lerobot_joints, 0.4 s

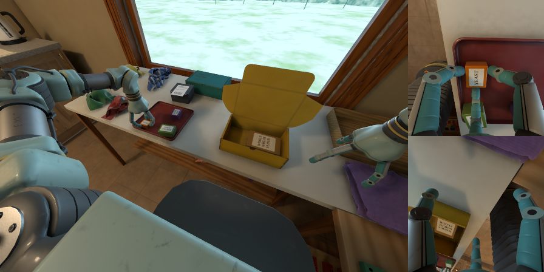R joints 97 57 -85 113 -122 110 29, 470 -274 149, 12 7 -99, -98 14 -11, 142, tips 0 -82 147, 71 41 147, -70 41 147. L joints 108 69 -124 85 -107 87 18, 461 520 29, 0 0 -100, 86 51 0, 49, tips 0 33 146, 27 -16 146, -27 -16 146. Torso joints 259. Base. Head 23 49. Camera 97 31 522, 61 26 -75, 39 -92 0
{"right_j1.pos": 96.7, "right_j2.pos": 56.8, "right_j3.pos": -85.4, "right_j4.pos": 113.2, "right_j5.pos": -121.9, "right_j6.pos": 110.5, "right_j7.pos": 29.1, "right_grip.pos": 100, "right_thumb_x.pos": 0.0, "right_thumb_y.pos": -82.0, "right_thumb_z.pos": 146.9, "right_index_x.pos": 70.8, "right_index_y.pos": 40.9, "right_index_z.pos": 146.5, "right_middle_x.pos": -70.3, "right_middle_y.pos": 40.8, "right_middle_z.pos": 147.0, "left_j1.pos": 107.5, "left_j2.pos": 69.3, "left_j3.pos": -124.0, "left_j4.pos": 84.9, "left_j5.pos": -107.5, "left_j6.pos": 86.9, "left_j7.pos": 18.2, "left_grip.pos": 34, "left_thumb_x.pos": 0.0, "left_thumb_y.pos": 33.1, "left_thumb_z.pos": 146.2, "left_index_x.pos": 27.5, "left_index_y.pos": -16.3, "left_index_z.pos": 146.1, "left_middle_x.pos": -27.5, "left_middle_y.pos": -16.1, "left_middle_z.pos": 146.2, "t1.pos": 258.7, "forward.pos": 0.0, "left.pos": 0.0, "turn_left.pos": 0.0, "pan.pos": 23.0, "tilt.pos": 48.6}

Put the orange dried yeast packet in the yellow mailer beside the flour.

{"right_j1.pos": 96.7, "right_j2.pos": 56.8, "right_j3.pos": -85.4, "right_j4.pos": 113.2, "right_j5.pos": -121.9, "right_j6.pos": 110.5, "right_j7.pos": 29.1, "right_grip.pos": 100, "right_thumb_x.pos": 0.0, "right_thumb_y.pos": -81.9, "right_thumb_z.pos": 147.0, "right_index_x.pos": 71.2, "right_index_y.pos": 41.0, "right_index_z.pos": 146.3, "right_middle_x.pos": -70.6, "right_middle_y.pos": 41.1, "right_middle_z.pos": 146.9, "left_j1.pos": 106.9, "left_j2.pos": 69.2, "left_j3.pos": -123.9, "left_j4.pos": 84.8, "left_j5.pos": -107.3, "left_j6.pos": 86.3, "left_j7.pos": 18.4, "left_grip.pos": 31, "left_thumb_x.pos": 0.0, "left_thumb_y.pos": 29.8, "left_thumb_z.pos": 146.3, "left_index_x.pos": 25.5, "left_index_y.pos": -14.9, "left_index_z.pos": 146.5, "left_middle_x.pos": -25.5, "left_middle_y.pos": -14.9, "left_middle_z.pos": 146.2, "t1.pos": 258.7, "forward.pos": 0.0, "left.pos": 0.2, "turn_left.pos": 0.0, "pan.pos": 22.9, "tilt.pos": 48.6}
